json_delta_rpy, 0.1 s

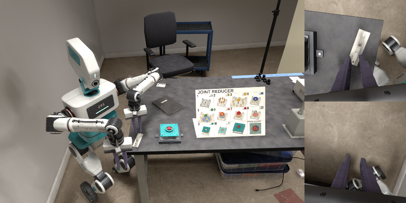R 555 -196 120, 0 0 -100, -69 -73 0, 25. L 399 66 75, 1 1 -100, -56 -83 -1, 20. Base. Camera 1173 -584 990, -57 59 -57, 74 67 -6

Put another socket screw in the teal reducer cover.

{"left": {"position": {"x": -0.4, "y": -0.3, "z": -4.3}}}
